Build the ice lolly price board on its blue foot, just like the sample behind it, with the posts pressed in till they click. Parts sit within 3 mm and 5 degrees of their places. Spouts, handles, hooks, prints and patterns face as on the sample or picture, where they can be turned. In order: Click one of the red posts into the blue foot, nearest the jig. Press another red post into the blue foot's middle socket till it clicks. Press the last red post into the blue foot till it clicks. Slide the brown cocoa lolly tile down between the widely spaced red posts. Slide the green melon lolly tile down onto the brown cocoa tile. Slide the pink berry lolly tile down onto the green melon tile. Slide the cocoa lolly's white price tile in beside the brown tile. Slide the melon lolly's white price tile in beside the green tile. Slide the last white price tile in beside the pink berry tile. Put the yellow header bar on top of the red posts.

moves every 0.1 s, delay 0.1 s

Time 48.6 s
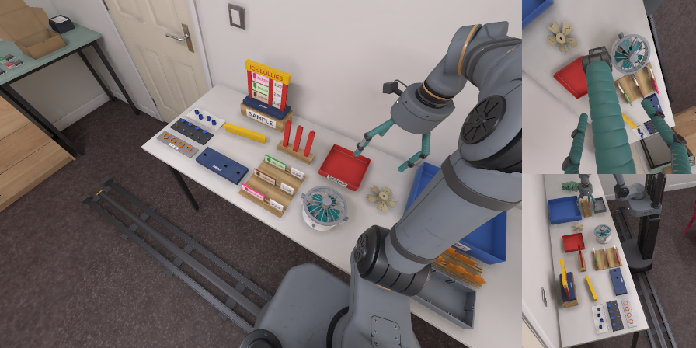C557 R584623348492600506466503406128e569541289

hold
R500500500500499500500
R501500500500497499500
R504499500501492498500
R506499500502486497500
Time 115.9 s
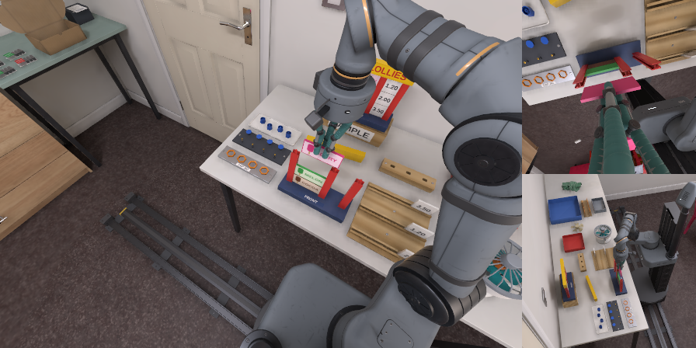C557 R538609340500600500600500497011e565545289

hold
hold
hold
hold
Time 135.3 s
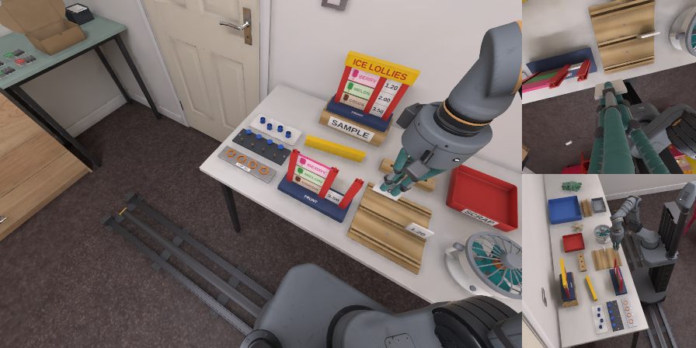C557 R570609316500600499600499496011e585541262

R467500531
R476500522
R485500513e492507515
R494500506
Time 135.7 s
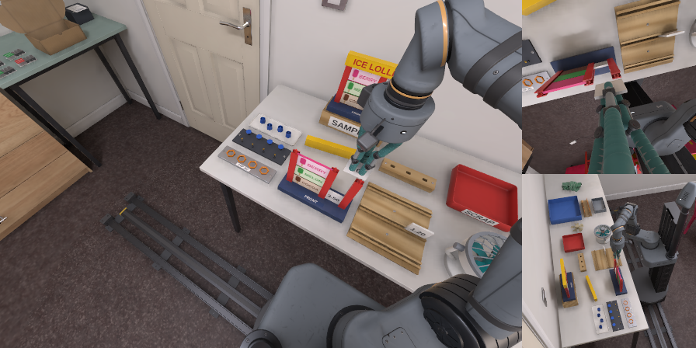C557 R558608327500600499600500496011e579544273

hold
R500500500
hold
hold
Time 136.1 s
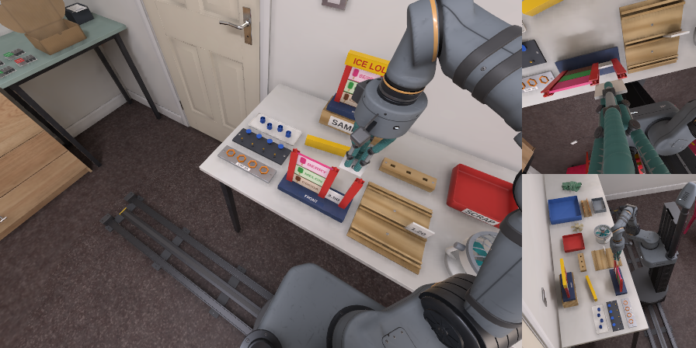C557 R556608328500600500600500497011e578544274

R500504500
R501509501
R501512500
R500514500
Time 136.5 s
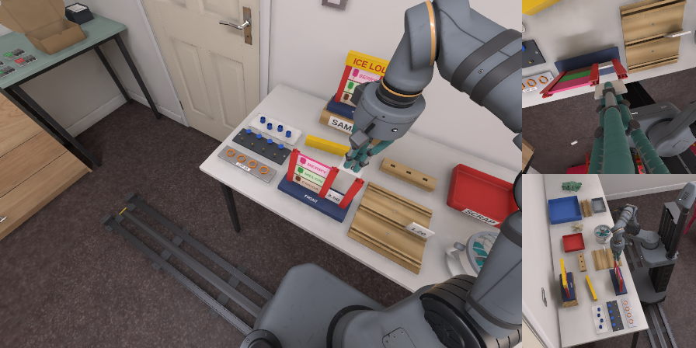C557 R557611328500600500600500496011e579544274

R500515500
R500517500
R500523500
R500530500
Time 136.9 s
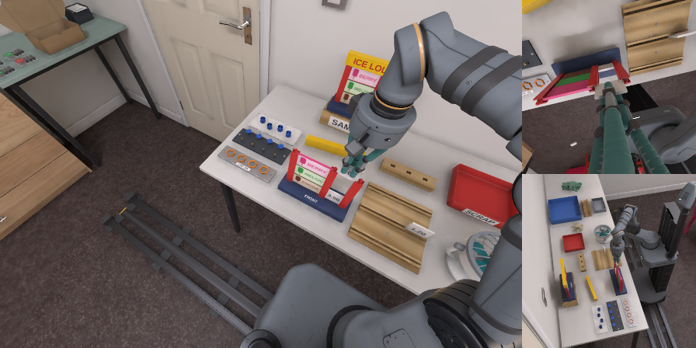C557 R557618328500600500600500496011e579545273

R500535500
R500535500500499500500e497510501
R500530500
R500522500
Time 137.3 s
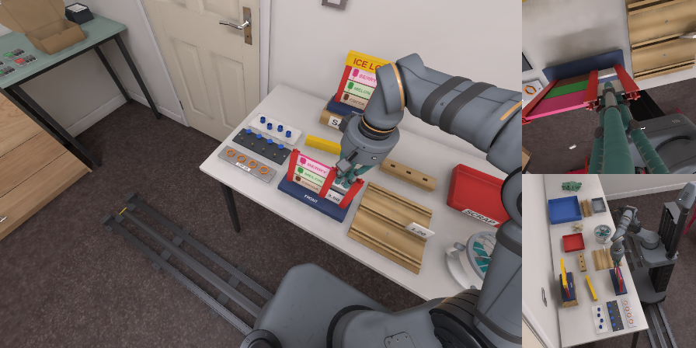C557 R557633328501600499600499497011e577549274

R500514500
R501509500
R501504500
hold
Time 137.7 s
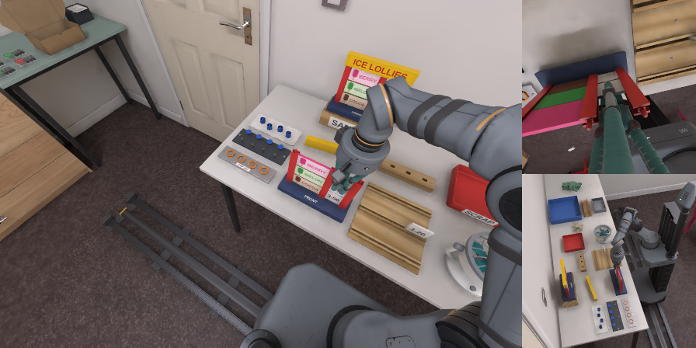C557 R557639328500600500600500497011e577550275

hold
R500500500500500500510
R500500500500500500507
hold
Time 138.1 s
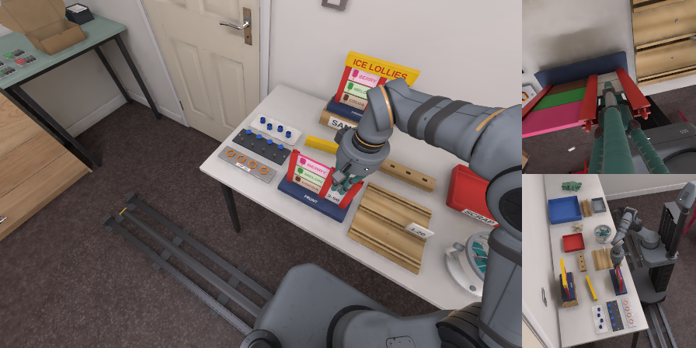C557 R557639328500600500600500497019e577550275

hold
R500496500
R499490500
R499479500
